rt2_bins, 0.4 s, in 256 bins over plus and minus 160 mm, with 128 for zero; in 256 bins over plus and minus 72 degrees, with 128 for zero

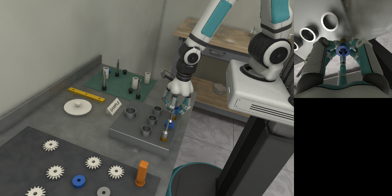R 347 133 105, 0 0 -100, -99 -12 0, 33, tips 0 -23 146, 23 -7 146, 15 20 146, -15 20 146, -23 -8 146. Base. Camera 329 923 638, 15 -82 -54, -95 -27 15

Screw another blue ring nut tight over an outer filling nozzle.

0 128 129 120 128 128 128 226 128 128 128 128 128 128 128 128 128 128 128 128 128 128 128 128 128 128
